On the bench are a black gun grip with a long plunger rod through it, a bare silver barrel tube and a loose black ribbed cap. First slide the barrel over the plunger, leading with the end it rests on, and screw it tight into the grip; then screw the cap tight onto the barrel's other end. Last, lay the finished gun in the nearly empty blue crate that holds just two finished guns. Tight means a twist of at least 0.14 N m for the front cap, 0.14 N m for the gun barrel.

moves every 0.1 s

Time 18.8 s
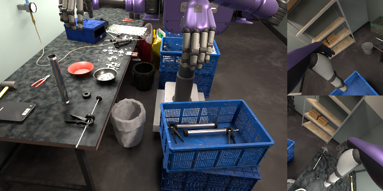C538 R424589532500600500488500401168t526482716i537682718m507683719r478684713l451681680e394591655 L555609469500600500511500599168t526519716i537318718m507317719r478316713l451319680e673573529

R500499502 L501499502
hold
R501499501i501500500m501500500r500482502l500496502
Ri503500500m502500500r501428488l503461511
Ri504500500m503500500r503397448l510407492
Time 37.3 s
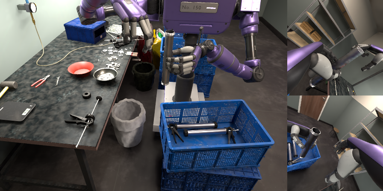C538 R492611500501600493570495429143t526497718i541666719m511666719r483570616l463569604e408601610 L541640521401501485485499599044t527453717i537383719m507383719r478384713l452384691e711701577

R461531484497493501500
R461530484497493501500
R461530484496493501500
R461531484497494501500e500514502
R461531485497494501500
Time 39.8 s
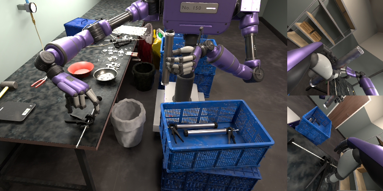C538 R417697466506596475597488477143t526497718i541666719m511666719r483570616l463569604e420629598 L541640521401501485485499599044t527453717i537383719m507383719r479384713l452384691e710701577

hold
R501499503
hold
hold
hold
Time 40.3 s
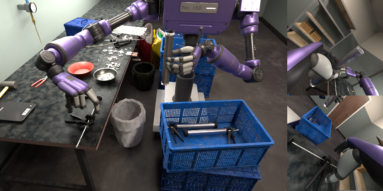C538 R417697467506597474597488477143t526497718i541666719m511666719r483570616l463569604e419629599 L541640521401501485485499599044t527453717i537383719m507383719r479384713l452384691e711701577

R501504502
R501510502
R500519502500501500500
R500524503
R501524503
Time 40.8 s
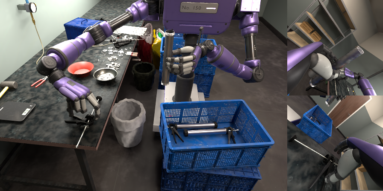C538 R417706467506597475596488477143t526497718i541666719m511666719r483570616l463569604e421633598 L541640521401501485485499599044t527453717i537383719m507383719r479384713l452384691e711701577

R502521502
R502518502
R501515503500501500500
R501510503
R501506502
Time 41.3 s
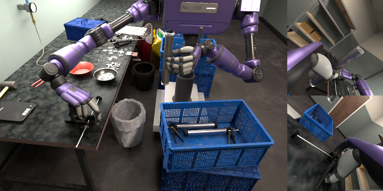C538 R417715467507597475596487476143t526497718i541666719m511666719r483570616l463569604e423637597 L541640521401501485485499599044t527453717i537383719m507383719r479384713l452384691e710701577

R501502502
hold
hold
hold
Rt500503500i500496500m500496500
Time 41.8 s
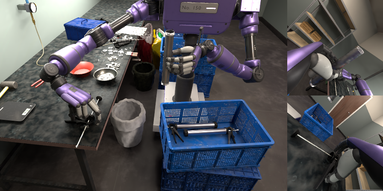C538 R417716467506597475596487476143t526497718i541666719m511666719r483570616l463569604e423637597 L541640521401501485485499599044t527453717i537383719m507383719r479384713l452384691e710701577

Rt500511500i500488500m500488500
R501499502i500488500
Rt500510500i500488500m500488500
Rt500510500i500488500m500488500
Rt500510500i500488500m500488500
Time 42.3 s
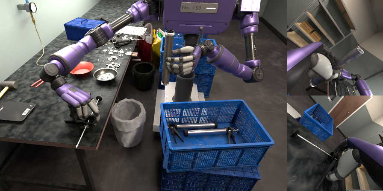C538 R417716467506597475596487476110t526512718i541647719m511650720r483570616l463569604e423637597 L541640521401501485485499599044t527453717i537383719m507383719r479384713l452384691e710701577

Rt500509500i500488500m500501500
Rt500510500i500488500
Rt500510500i500489500
Rt500510500i500501500
Rt500511500
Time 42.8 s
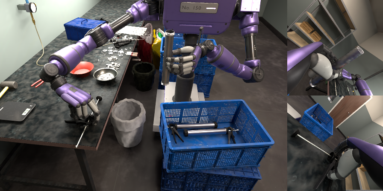C538 R417716467507597475596487476101t526519718i542641720m511652720r483570616l463569604e423637597 L541640521401501485485499599044t527453717i537383719m507383719r479384713l452384691e710701577

Rt500511500
Rt500511500
Rt500511500i500499500
Rm500499500
Ri499500500m500499500
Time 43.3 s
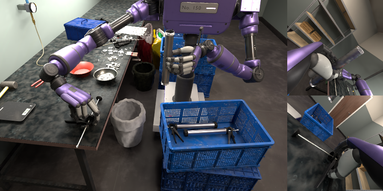C538 R416716467506597475596487476100t526523718i542644720m511654720r483570616l463569604e423637597 L541640521401501485485499599044t527453717i537383719m507383719r479384713l452384691e710701577

Rm500500499
Rt501510500
Ri500500499
Rt501510499m501500500
Rt501508499i500495500m500495500r499500498l500500498
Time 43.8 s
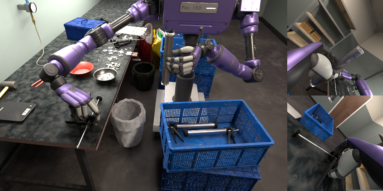C538 R416716467506597475596488476100t525525718i542647719m511656719r483570616l463569604e423637597 L541640521401501485485499599044t527453717i537383719m507383719r479384713l452384691e710701577

Rt502518497i499489500m500489499r500500495l500500496
Rt503528496i498484500m499483499r500500495l501501496
Rr500500495l501501496 Lt500472492m501506498r500504499
Rt502528496i499484499m500484499r500500495l501501496
Rr500501495l501501496
